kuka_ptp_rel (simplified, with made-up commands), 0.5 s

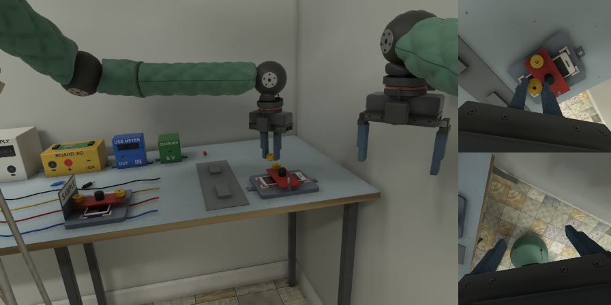R joints 32 39 -42 109 51 -104 45, 700 -239 920, 0 0 -100, 0 -100 0, 110. L joints 52 31 -71 91 58 -88 60, 779 94 847, 0 0 -100, 8 -100 0, 25. Torso joints 835. Base. Camera 113 -374 1131, 69 65 -32, 67 -74 -6

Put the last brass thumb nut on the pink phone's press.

R: PTP_REL {A1 0.07, A2 -0.06, A3 -0.03, A4 0.04, A5 -0.01, A6 -0.13, A7 0.08}
L: PTP_REL {A1 -1.71, A2 -5.16, A3 -0.11, A4 -0.26, A5 -3.17, A6 -1.94, A7 19.11}
L: GRIP(0.0)
